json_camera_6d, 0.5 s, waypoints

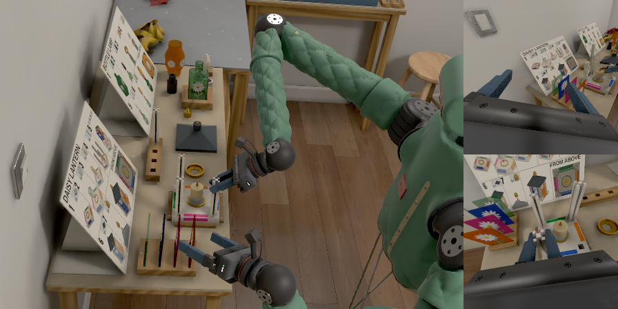R -49 87 1824, -86 41 30, -3 -63 77, 19. L -70 198 1462, -78 -36 51, 56 -5 83, 110. Camera 2115, 9 -77 -63
{"right": {"position": [-0.049, 0.087, 1.824], "rotation": [-0.508, -0.657, -0.557, -0.033, -0.631, 0.775], "gripper": 0.019}, "left": {"position": [-0.070, 0.198, 1.462], "rotation": [0.272, -0.932, -0.238, 0.561, -0.048, 0.826], "gripper": 0.110}}

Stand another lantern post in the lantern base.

{"right": {"position": [-0.049, 0.090, 1.826], "rotation": [-0.509, -0.655, -0.559, -0.033, -0.634, 0.773], "gripper": 0.032}, "left": {"position": [-0.071, 0.198, 1.462], "rotation": [0.272, -0.933, -0.237, 0.561, -0.047, 0.827], "gripper": 0.110}}
